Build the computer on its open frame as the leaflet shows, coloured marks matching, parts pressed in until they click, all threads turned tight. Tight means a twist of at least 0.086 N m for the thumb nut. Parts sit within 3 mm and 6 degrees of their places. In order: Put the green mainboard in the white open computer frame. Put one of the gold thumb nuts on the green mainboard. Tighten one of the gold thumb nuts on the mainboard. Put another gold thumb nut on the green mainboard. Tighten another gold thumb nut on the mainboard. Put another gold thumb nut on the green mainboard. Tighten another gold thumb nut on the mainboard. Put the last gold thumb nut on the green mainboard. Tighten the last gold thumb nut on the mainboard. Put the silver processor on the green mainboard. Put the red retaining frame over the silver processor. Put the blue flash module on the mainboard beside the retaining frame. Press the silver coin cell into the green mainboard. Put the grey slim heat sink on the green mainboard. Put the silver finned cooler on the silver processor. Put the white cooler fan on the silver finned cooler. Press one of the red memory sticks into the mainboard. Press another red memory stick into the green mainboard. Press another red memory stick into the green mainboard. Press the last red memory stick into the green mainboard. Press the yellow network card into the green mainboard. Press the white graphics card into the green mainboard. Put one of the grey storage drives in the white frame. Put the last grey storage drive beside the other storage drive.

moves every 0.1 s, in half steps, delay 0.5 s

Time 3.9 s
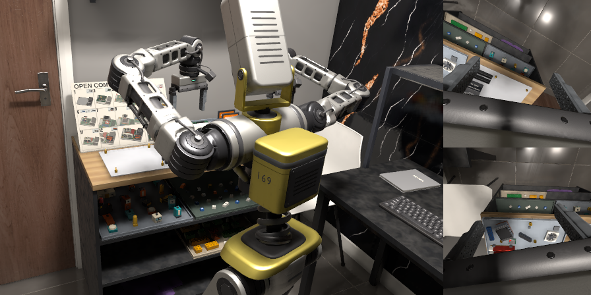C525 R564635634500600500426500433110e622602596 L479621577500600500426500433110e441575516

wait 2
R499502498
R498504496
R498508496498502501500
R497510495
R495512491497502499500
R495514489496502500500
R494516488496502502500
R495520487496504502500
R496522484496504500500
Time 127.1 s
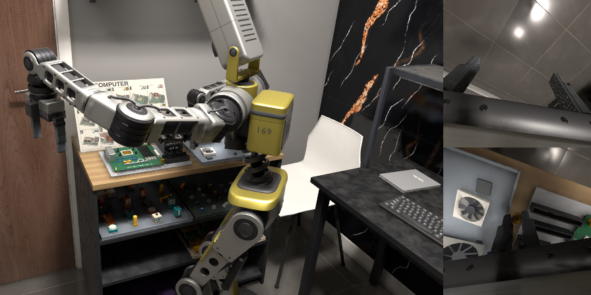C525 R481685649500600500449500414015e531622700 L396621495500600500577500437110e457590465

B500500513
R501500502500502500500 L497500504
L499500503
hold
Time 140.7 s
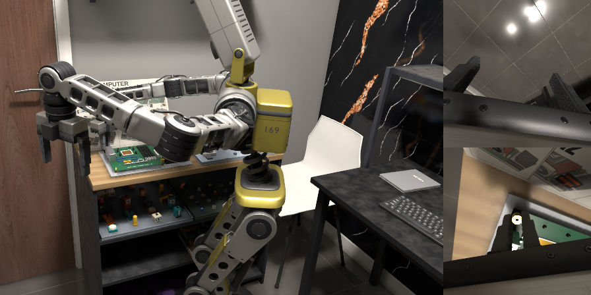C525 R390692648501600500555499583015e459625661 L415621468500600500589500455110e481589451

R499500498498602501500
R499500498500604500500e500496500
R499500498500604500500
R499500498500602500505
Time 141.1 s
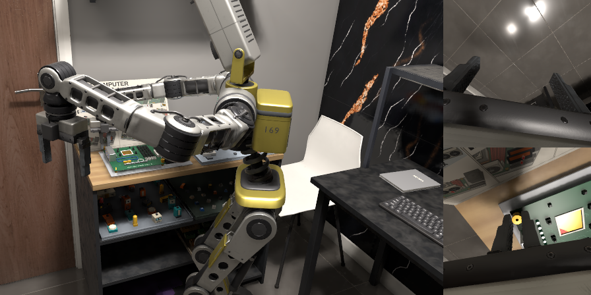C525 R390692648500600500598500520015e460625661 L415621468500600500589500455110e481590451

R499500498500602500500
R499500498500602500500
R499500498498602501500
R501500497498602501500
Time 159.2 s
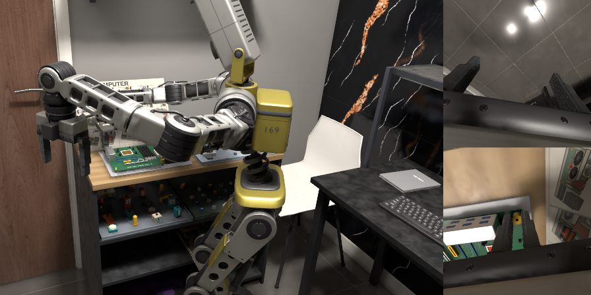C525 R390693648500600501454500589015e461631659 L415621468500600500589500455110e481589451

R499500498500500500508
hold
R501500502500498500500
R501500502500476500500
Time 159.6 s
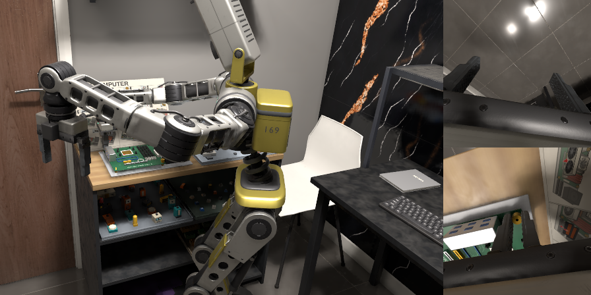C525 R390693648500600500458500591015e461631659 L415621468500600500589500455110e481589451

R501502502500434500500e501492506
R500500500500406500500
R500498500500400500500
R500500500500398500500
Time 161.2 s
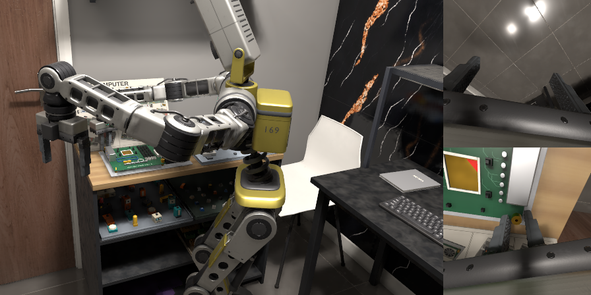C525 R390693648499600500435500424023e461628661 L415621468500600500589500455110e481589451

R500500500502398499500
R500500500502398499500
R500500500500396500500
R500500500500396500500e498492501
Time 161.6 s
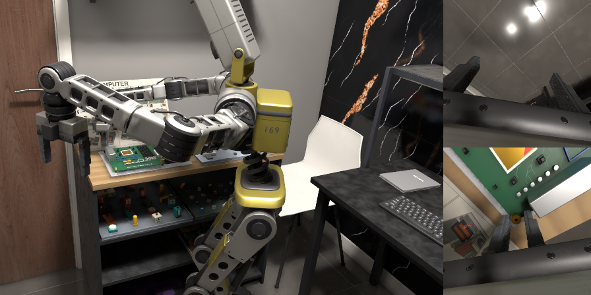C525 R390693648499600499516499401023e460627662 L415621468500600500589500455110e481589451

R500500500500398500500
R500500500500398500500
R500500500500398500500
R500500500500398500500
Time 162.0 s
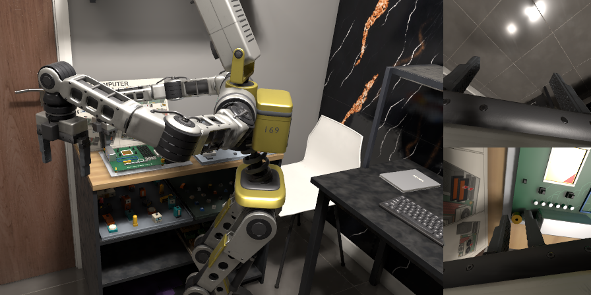C525 R390693648500600500575500434023e460627661 L415621468500600500589500455110e481589451

R500500500500398500500
R500500500500398500500e499492503
R500500500500398500500
R500500500500398500500
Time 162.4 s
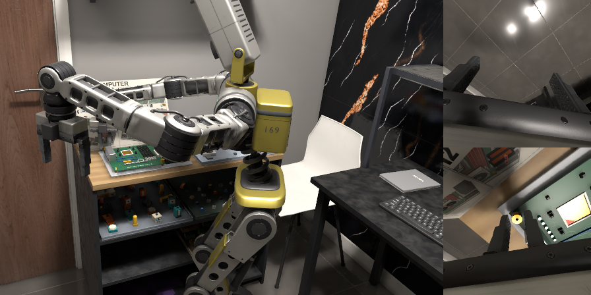C525 R390693648500600500600500506023e460626661 L415621468500600500589500455110e481589451

R500500500500398500500
R500500500500420500500
R500500500500462500500
hold
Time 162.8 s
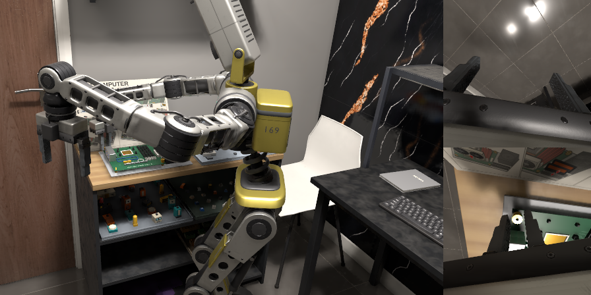C525 R390693648501600500567499574023e459625661 L415621468500600500589500455110e481590451

hold
R500500500500500500495
hold
R500500500500500500495
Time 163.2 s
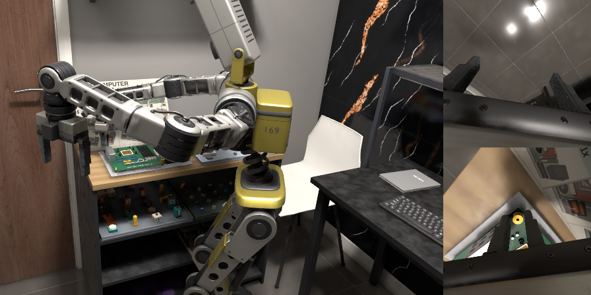C525 R390693648500600501499499600023e459625661 L415621468500600500589500455110e481590451

hold
R499500498500500500495
hold
R499500498500508500495
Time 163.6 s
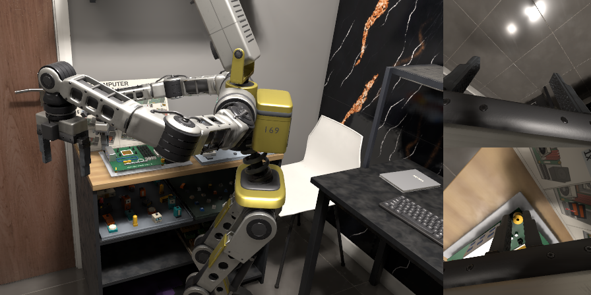C525 R390693648500600501497499600018e460625661 L415621468500600500589500455110e481590451

R499500498500546500500
R499500498498584501500e501496502
R499500498498602501500
R499500498500606500500
R499500498500606500500
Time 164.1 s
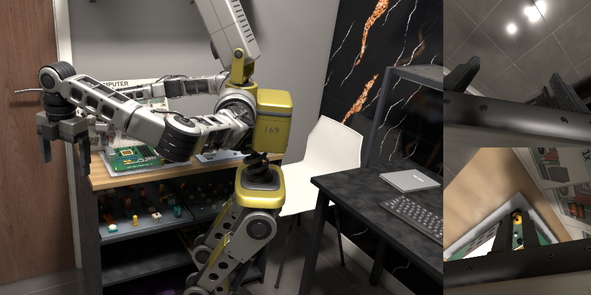C525 R390693648500600501498499600015e459625661 L415621468500600500589500455110e481590451

R499500498500606500500
R499500498500606500500
R499500498500606500500e500496500
R499500498500606500500
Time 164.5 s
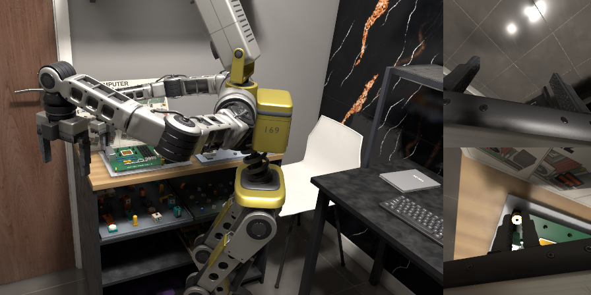C525 R390693648500600500557500582015e460625661 L415621468500600500589500455110e481589451

R499500498500608500500
R499500498498608501500
R499500498498606501500
R499500498500606500500
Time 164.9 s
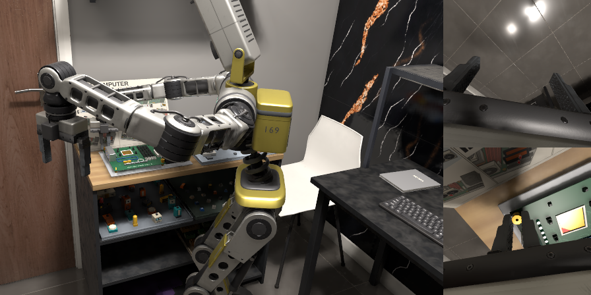C525 R390693648500600500599500515015e460626661 L415621468500600500589500455110e481589451

R499500498500606500500
R499500498500606500500e500498500
R499500498498606501500
R499500498498606501500
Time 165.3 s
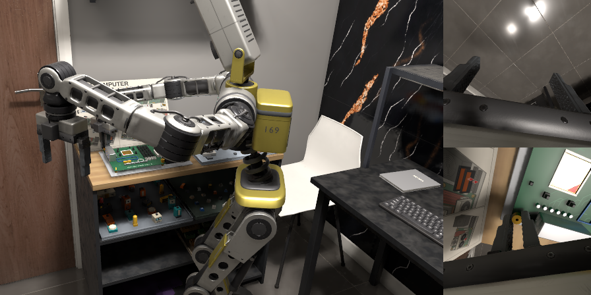C525 R390693648500600500579500438015e460626661 L415621468500600500589500455110e481589451

R499500498500606500500
R501500497500606500500
R501500497498606501500
R501500497498606501500e501502502
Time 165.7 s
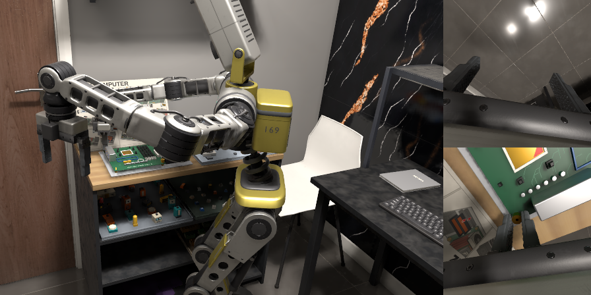C525 R390693648500600500510500400015e460627661 L415621468500600500589500455110e481589451

R499500498500608500500
R497500499500608500500
R500500500498606501500
R500500500501606502500
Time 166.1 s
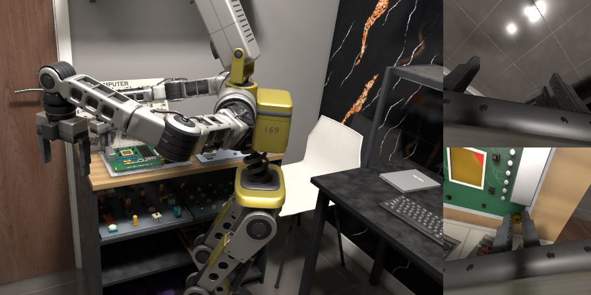C525 R390693648500600500435500424015e460628661 L415621468500600500589500455110e481589451

R499500503500608500500e500500500
R500500500500608500500
R501500502500600500500
R500500500500562500500
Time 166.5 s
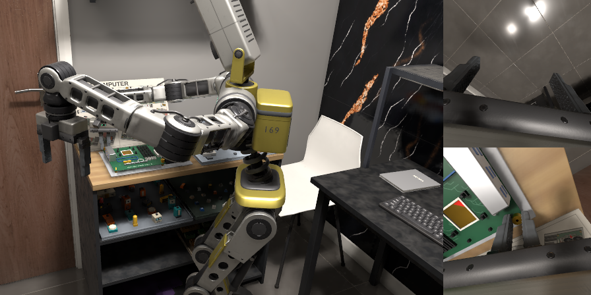C525 R390693648500600500400500495016e460629660 L415621468500600500589500455110e481589451

hold
hold
hold
R502500499500500500510
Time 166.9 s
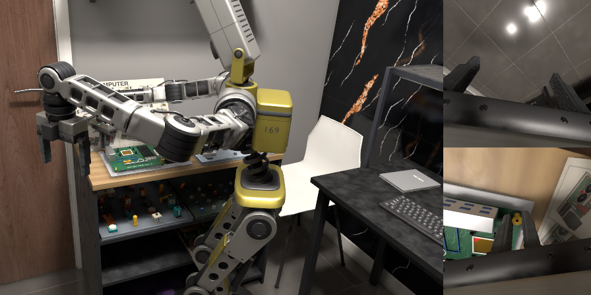C525 R390693648500600500421500561016e461630660 L415621468500600500589500455110e481590451

R502500499500500500508
hold
hold
R501488502
R502464504
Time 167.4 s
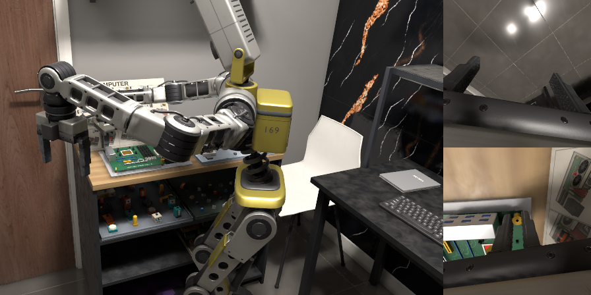C525 R390693648500600500441500580015e461631660 L415621468500600500589500455110e481589451

R508448507500496500500
R519446511500490500500
R535458520500484500500
R552472532499476498500e543490561
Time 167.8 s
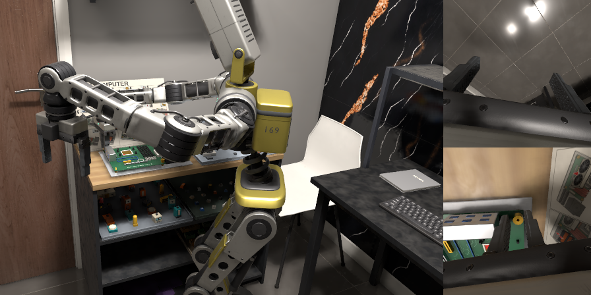C525 R390693648500600500441500580023e461631660 L415621468500600500589500455110e481589451

R565486539499470498500
R568494542500466500500
R562500538500470500500
R549500531499476498500
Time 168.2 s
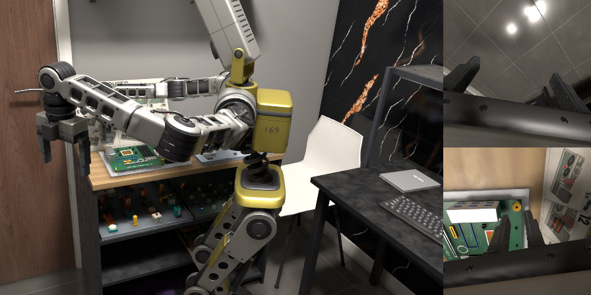C525 R392683650499600501438499578023e463628665 L415621468500600500589500455110e481589451

R532500519499484498500
R513502509
hold
hold
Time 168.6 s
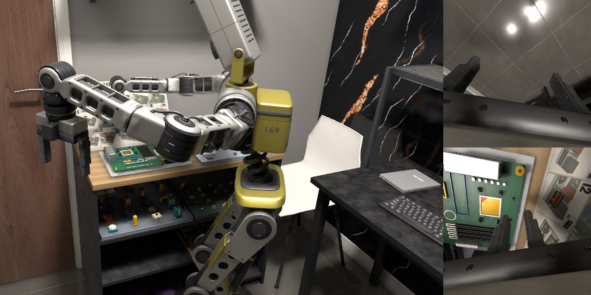C525 R405679658499600501422499563023e474627679 L415621468500600500589500455110e481590451

hold
B500500495
B500500481
R501500502 B500500463
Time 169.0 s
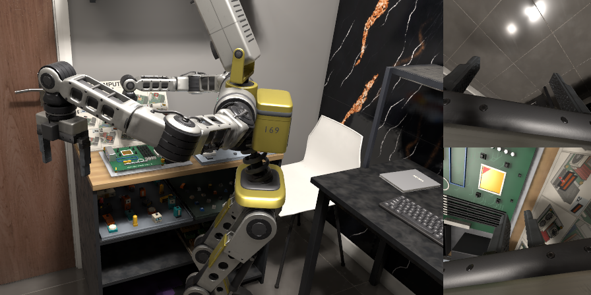C525 R412679662499600500415499553023e481626685 L415621468500600500589500455110e481590451

L497500504 B500500450
B500500446
B500500452
B500500466
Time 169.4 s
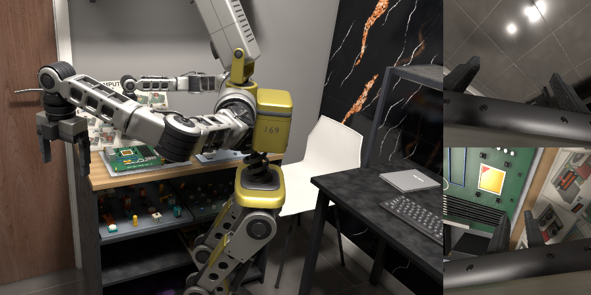C525 R413679663500600500415499553023e482626685 L414621468500600500589500455110e480590452

B500500484
R499500498 L503500496
hold
hold
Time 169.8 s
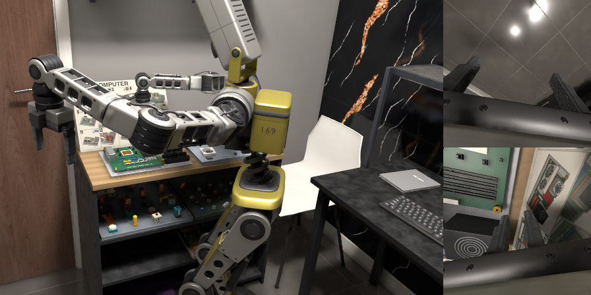C525 R427679678500600500424499565023e498626691 L401621486500600500582500443110e464589460

hold
R517492511500488500500
R537484524500474500500
R549480531500466500500
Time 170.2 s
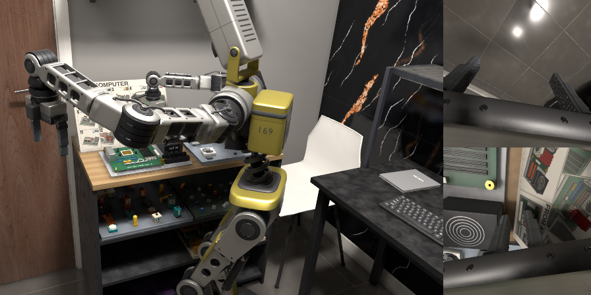C525 R434679685499600500428500569023e506626693 L396621494500600500578500438110e457589464

R552480532500464500500
R551482534500464500500
R551486534499462498500
R553490534499462498500
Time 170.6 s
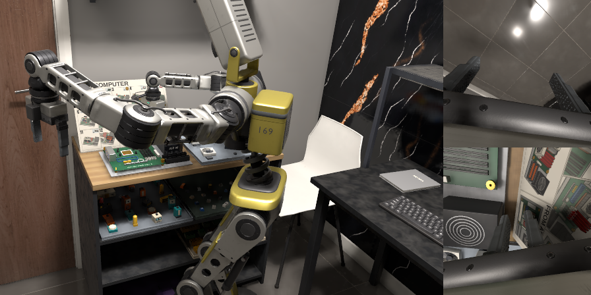C525 R435679685500600500425499566023e507626694 L396621494500600500578500438110e458590464

R552496532500464500500
R550500533500464500500
R551502534499464498500
R551504534500464500500
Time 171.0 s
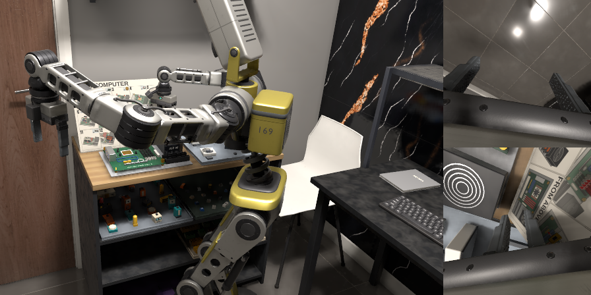C525 R446674693499600501410499544023e519622698 L397621494500600500578500438110e458590464

R553508534500462500500
R553508534500462500500
R553508534499464498503
R551508534500464500500
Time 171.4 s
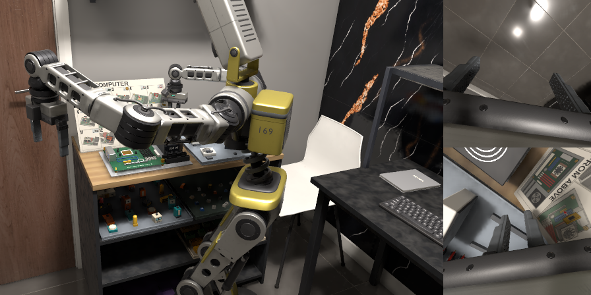C525 R456673699499600500402499521023e530618701 L397621494500600500578500438110e458590464

R551510534500464500500
R552510532500462500500
R553510534500462500500
R553508534500464500500
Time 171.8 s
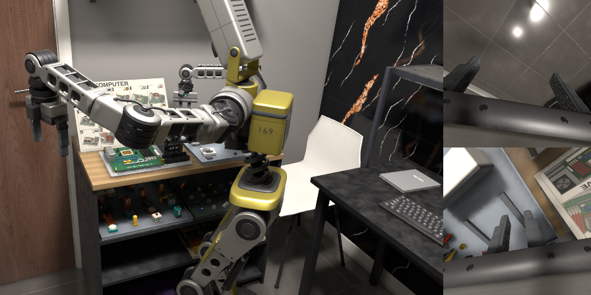C525 R469675708499600500401499489023e541613701 L397621494500600500578500438110e458590464

R551508534502464499503
R553508534501462497500
R553508534499462498500
R551510534500464500500
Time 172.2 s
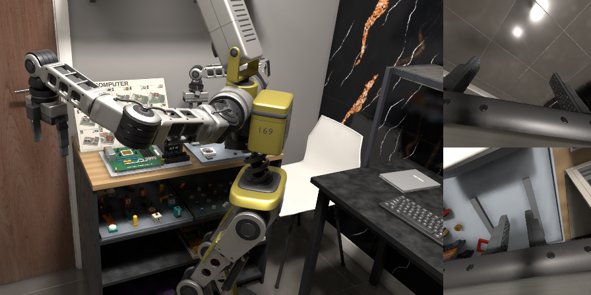C525 R481677715499600500408499461026e550607700 L397621494500600500578500438110e458590464

R551510534500464500500
R553508534500462500500
R553510534500462500500
R550516533500464500500e513500495
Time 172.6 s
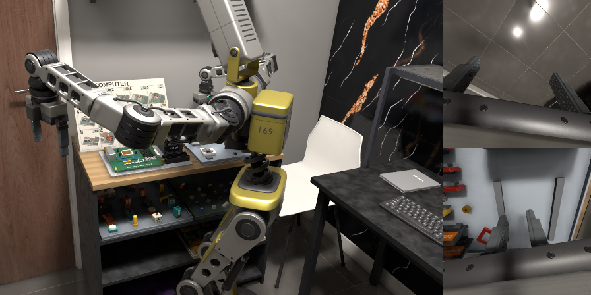C525 R492679723500600500422500437029e556602698 L397621494500600500578500438110e458590464

R548524532500466500500e509500495
R535532525500474500500e500504500
R525536514502482499500
R510524506
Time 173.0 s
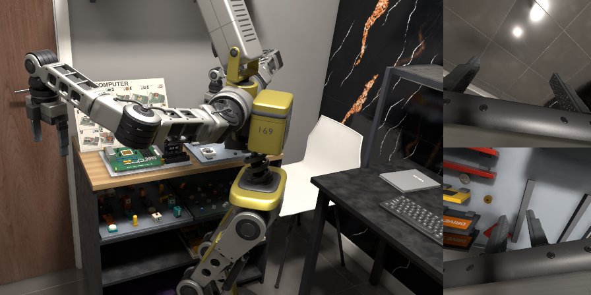C525 R504681731500600500443500418029e561597697 L397621494500600500578500438110e458590464

hold
hold
hold
hold
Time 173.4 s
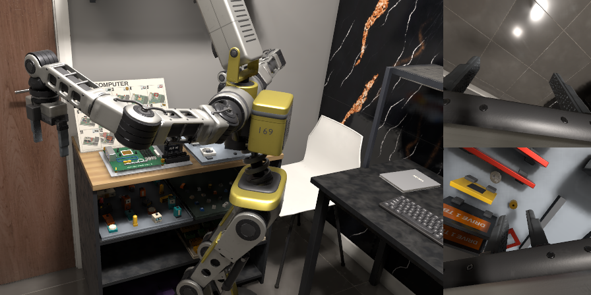C525 R514686737500600499465499406029e562597696 L397621494500600500578500438110e458590464

R498518501500498500500
R497534499
R499538498
R500530500
R500516500
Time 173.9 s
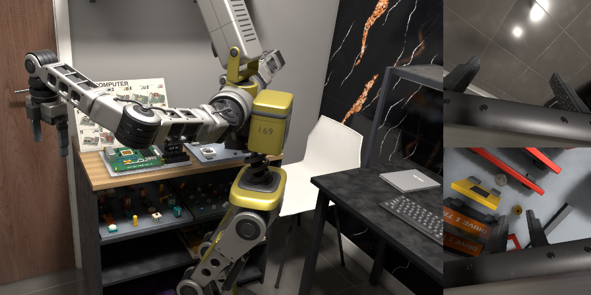C525 R515689738500600500468500405029e562598696 L397621494500600500578500438110e458590464

hold
hold
R500500500
R500500500500500500495
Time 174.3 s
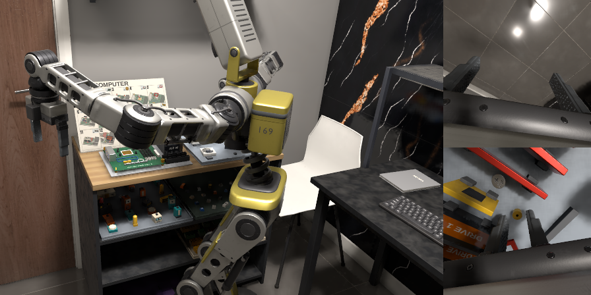C525 R515695738500600500469500405029e560600697 L397621494500600500578500438110e458590464

hold
R500500500500500500495
hold
R500500500500500500495
hold
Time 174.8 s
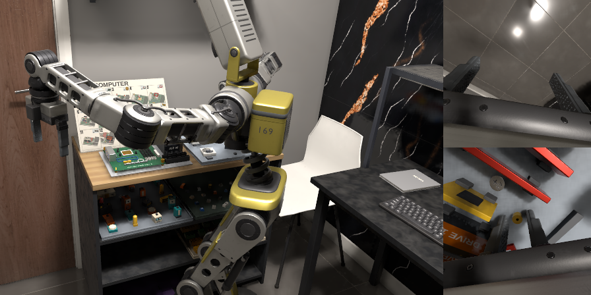C525 R515697738500600500469500405029e559601698 L397621494500600500578500438110e458590464

R500500500500500500495
hold
R500498500
R500488500
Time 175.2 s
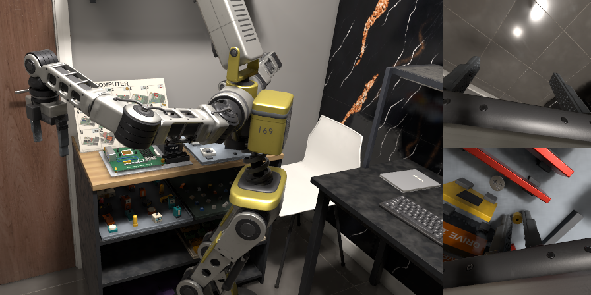C525 R515697738500600500469500405019e559601698 L397621494500600500578500438110e458590464

R500480500
R500478500
R498480501
R498488501
R500496500
hold
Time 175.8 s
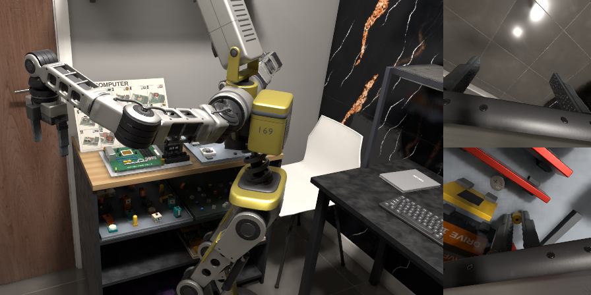C525 R515696738500600500469500405015e559601697 L397621494500600500578500438110e458590464

hold
R497476495500498500500
R489452488500494500500
R476444470500484500500
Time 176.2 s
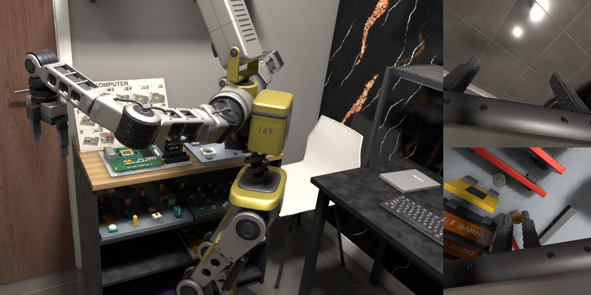C525 R515692738500600500469500405015e561599697 L397621494500600500578500438110e458590464

R462452452499476498500
R452460441499470498500
R443468432500464500500
R441472429498462501500
R441472429498462501500
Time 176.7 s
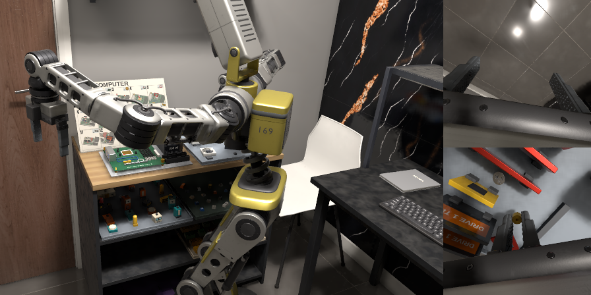C525 R514688737500600500470500404015e563597696 L397621494500600500578500438110e458590464

R441472429500462500500
R441472429500464500500
R441474429498464501500
R441474429498462501500
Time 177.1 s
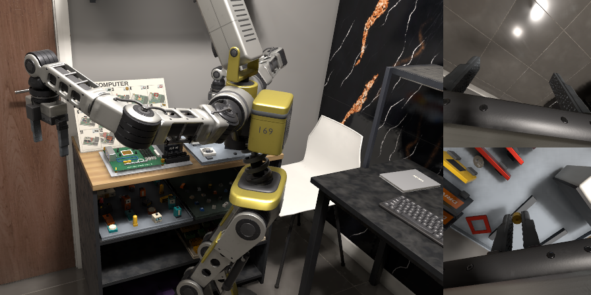C525 R504677724500600501493501400015e564595695 L397621494500600500578500438110e458590464

R441478429500462500500
R441486429500464500500
R441496429500464500500
R443504428500462500500
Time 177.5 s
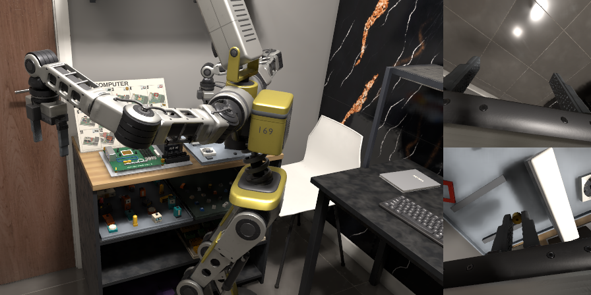C525 R491671708500600501522501402015e560598697 L397621494500600500578500438110e458590464

R441512429500462500500e423546503
R441516429500464500500e420544498
R441516429500464500500e418538493
R441516429500462500500
